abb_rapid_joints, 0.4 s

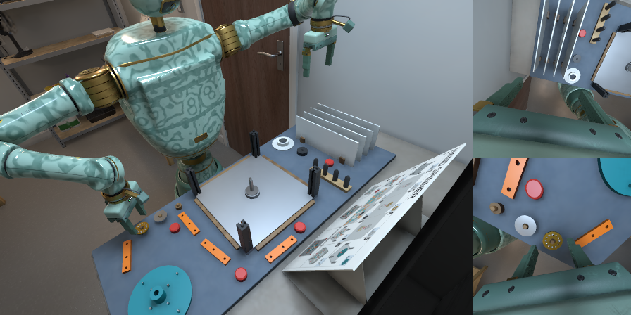R joints 103 82 -122 133 -133 83 -14, 318 -346 870, 1 0 -100, 71 -71 0, 58. L joints 124 79 -95 115 154 -135 89, 384 394 1109, 0 0 -100, 0 -100 0, 110. Torso joints 315. Base. Camera 893 -313 1452, -65 40 -65, 62 78 -13
T_ROB_R: MoveAbsJ [102.7,82.2,-121.6,133.3,-132.9,83.0,-14.4], vmax, fine, tool0;
T_ROB_R: g_MoveTo 57.7;
T_ROB_L: MoveAbsJ [123.8,78.8,-95.0,115.4,153.8,-134.7,88.6], vmax, fine, tool0;
T_ROB_L: g_MoveTo 110.0;
Set_torso [314.8];
Set_base [0.0,0.0,0.0];

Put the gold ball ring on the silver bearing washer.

T_ROB_R: MoveAbsJ [101.5,81.6,-122.0,132.5,-133.6,81.8,-13.6], vmax, fine, tool0;
